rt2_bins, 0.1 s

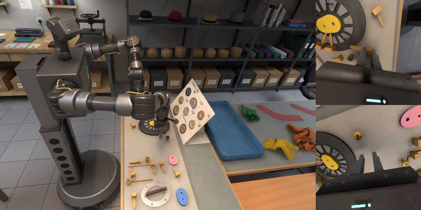R 550 -244 86, 0 0 -100, -9 -100 0, 24. L 444 7 100, 0 1 -100, -90 45 1, 14. Base. Camera 328 -964 904, 20 77 -61, 98 -20 7

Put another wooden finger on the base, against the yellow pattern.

0 125 105 128 128 129 138 200 130 126 124 127 127 119 236 128 128 128
